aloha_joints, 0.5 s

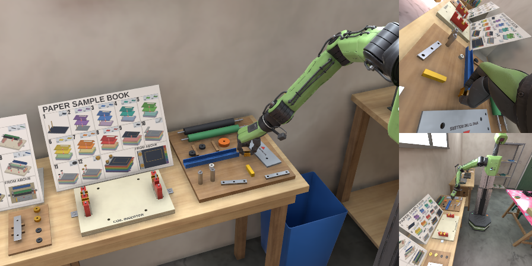R joints -45 60 93 -28 67, 259 -539 44, -8 -20 -98, 94 -34 -1, 6, tips 15 32 124, 16 61 125, 7 44 68, -10 40 59. Torso joints 861. Base. Camera 832 621 1052, -26 -77 -58, -95 33 -1
[-0.779, 1.056, 1.623, -0.482, 1.178, 0.06, 0.015, 0.032, 0.124, 0.016, 0.061, 0.125, 0.007, 0.044, 0.068, -0.010, 0.040, 0.059, 0.861, 0.000, 0.000, 0.000]

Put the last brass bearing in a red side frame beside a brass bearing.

[-1.007, 1.446, 1.960, -0.932, 1.527, 0.00, 0.015, 0.041, 0.121, 0.017, 0.053, 0.123, 0.007, 0.044, 0.065, -0.010, 0.042, 0.057, 0.860, 0.000, 0.000, 0.000]
